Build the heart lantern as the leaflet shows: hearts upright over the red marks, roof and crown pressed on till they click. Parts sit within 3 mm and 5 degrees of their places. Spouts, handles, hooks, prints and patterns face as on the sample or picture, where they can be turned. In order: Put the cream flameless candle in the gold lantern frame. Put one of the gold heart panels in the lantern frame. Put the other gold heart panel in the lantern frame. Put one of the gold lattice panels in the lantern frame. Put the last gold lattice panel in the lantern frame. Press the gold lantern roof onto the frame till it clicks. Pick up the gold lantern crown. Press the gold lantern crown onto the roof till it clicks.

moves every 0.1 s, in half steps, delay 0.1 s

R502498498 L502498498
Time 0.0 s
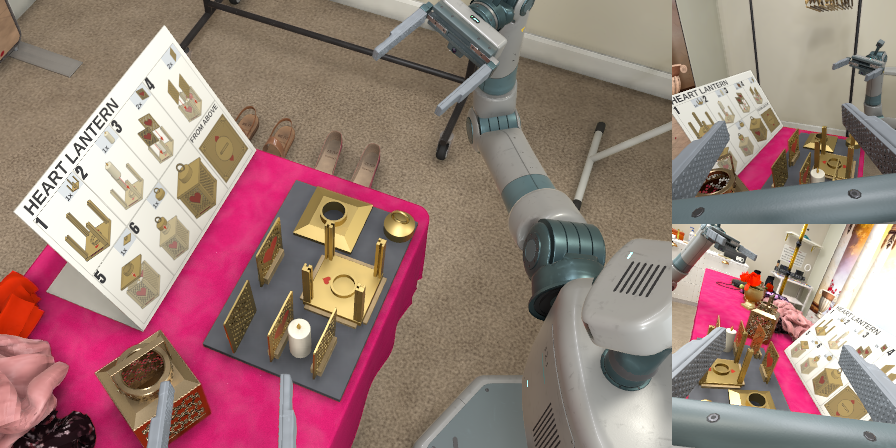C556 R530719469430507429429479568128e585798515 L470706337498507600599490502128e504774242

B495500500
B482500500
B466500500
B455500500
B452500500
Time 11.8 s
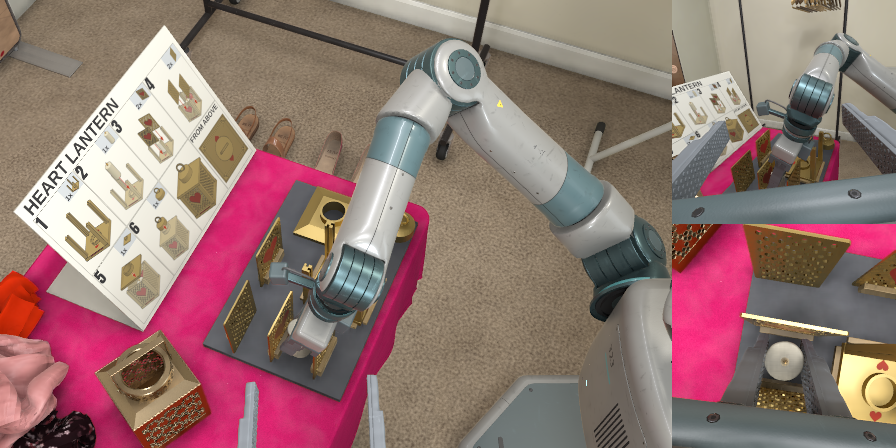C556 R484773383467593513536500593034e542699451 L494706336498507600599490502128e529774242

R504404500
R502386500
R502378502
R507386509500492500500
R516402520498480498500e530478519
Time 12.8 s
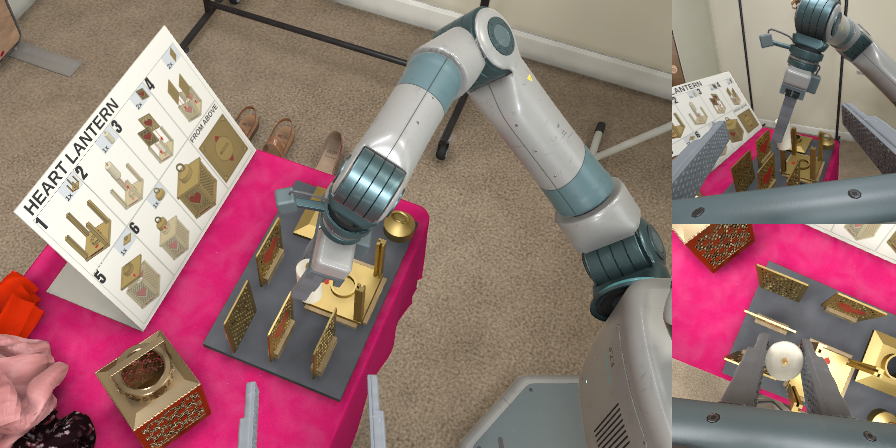C556 R489741390468595504512500599034e553691459 L494706336498507600599490502128e529774242

R534500544501456494500
R534500544501456492500
R532500545501458492500
R534500546501458494500
R534498546503458494500
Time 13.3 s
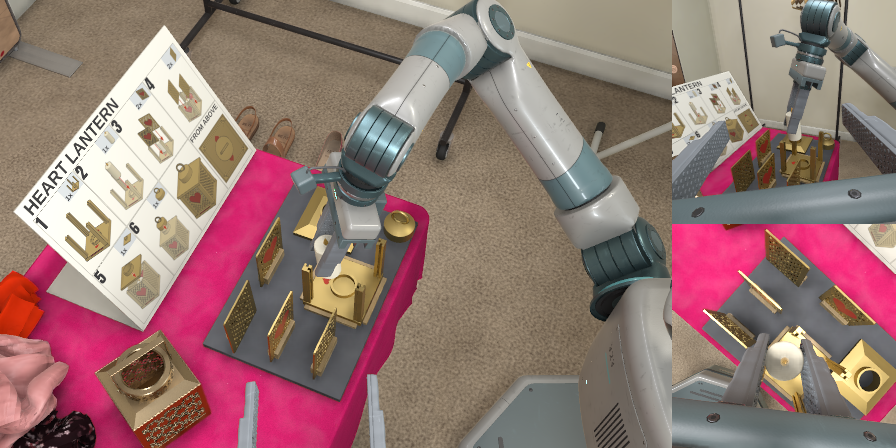C556 R496741400473596494479500598034e556698473 L494706336498507600599490502128e529774242

R532512541503460494500e514532544
R527538535503466494500e508536541
R520564524502476496500e502542538
R511578513e497542532
R506586505500494498500e492542523
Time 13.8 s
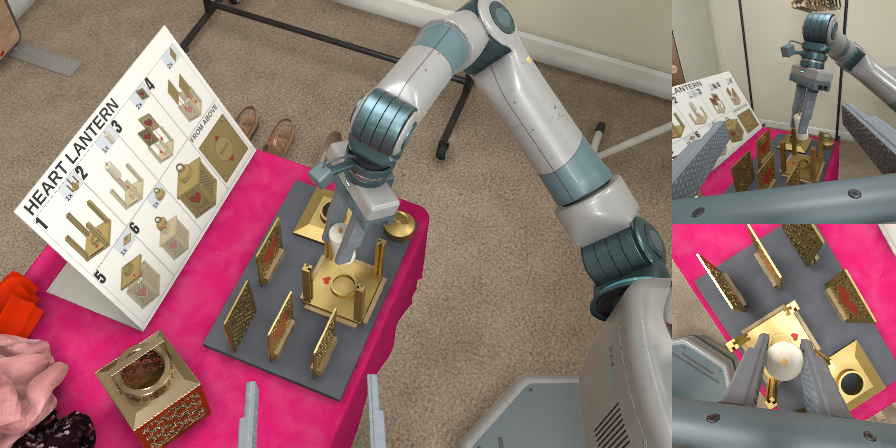C556 R502748407478597489455499589034e559706483 L494706337498507600599490502128e529774242

R502586500
R502580498
R502564500
R502544500
hold
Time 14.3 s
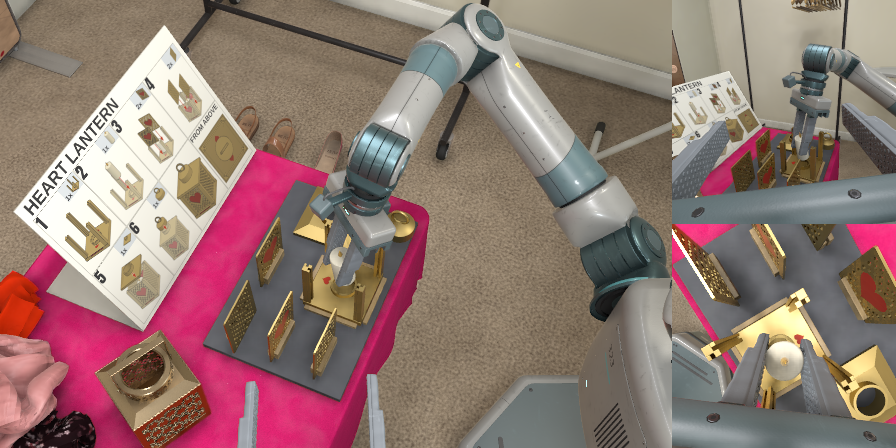C556 R502766408479597489453500588034e558714488 L494706337498507600599490502128e529774242

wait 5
R502498498
hold
hold
R502500498
R502506498
R502510498
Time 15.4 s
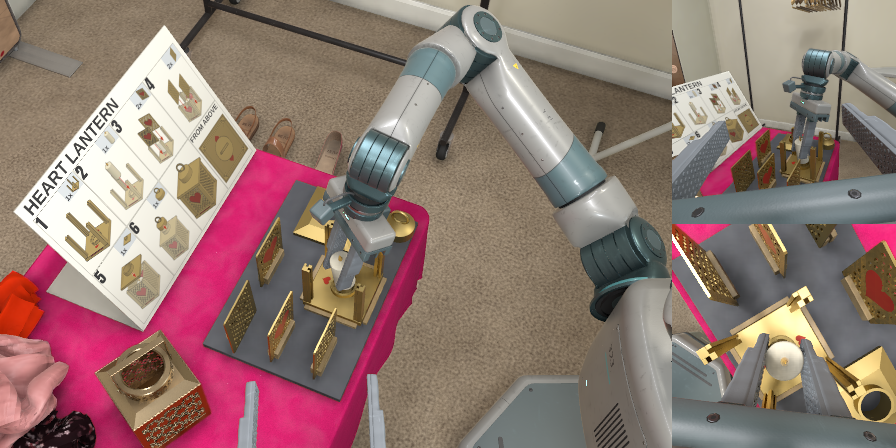C556 R502768407479597489453500588034e557716488 L494706336498507600599490502128e529774242

R500510498
R496506496
R496502496500500502500
R498502498497500506500
R502504500495500510500
